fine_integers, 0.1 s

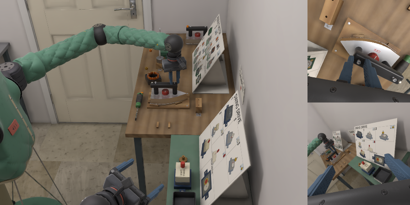R 709 -487 317, 61 76 -22, 71 -65 -27, 110. L 854 298 126, 0 0 -100, -98 -18 0, 23. Base. Camera 757 -1247 1151, -1 80 -60, 100 -3 -5
70933,-48700,31733,-19337,-6153,-13437,11000,85359,29793,12573,24061,-20155,-38,2288,0,0,0

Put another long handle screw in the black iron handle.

70929,-48685,31742,-19337,-6164,-13447,11000,85342,29885,13328,24050,-20149,-17,2288,3,-5,0
